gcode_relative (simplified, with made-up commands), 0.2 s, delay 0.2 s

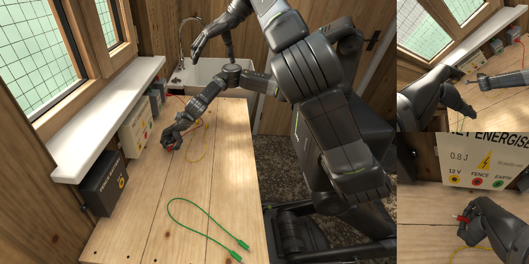R 599 -49 36, 2 43 -90, 93 -34 -14, 1, tips 17 35 105, 19 58 108, 6 44 63, -10 42 56, -22 41 51. L 429 -81 421, 0 0 -100, -100 0 0, 96, tips 15 12 123, 21 -106 124, 4 -106 125, -13 -107 122, -28 -104 102. Base. Camera 408 574 641, 9 -78 -62, -99 -11 -1

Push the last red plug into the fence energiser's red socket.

T1 G91 G1 X-1.6 Y-6.7 Z9.1 A3.6 B6.6 C-7.6 S0.0
T1 M100 (ring) 0.0 1.2 0.6
